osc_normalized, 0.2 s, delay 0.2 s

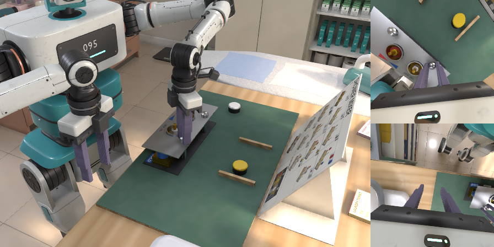R 374 -204 173, 0 0 -100, -21 98 0, 56. L 402 97 98, 0 0 -100, 89 -46 0, 24. Base. Camera 944 -594 762, -50 65 -57, 79 62 0

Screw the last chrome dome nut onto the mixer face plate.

[0.000, 0.000, 0.000, 0.000, 0.000, 0.000, 0.12, 0.000, 0.003, 0.000, 0.004, -0.003, -0.689, 1.00, 0.000, 0.000, 0.000]
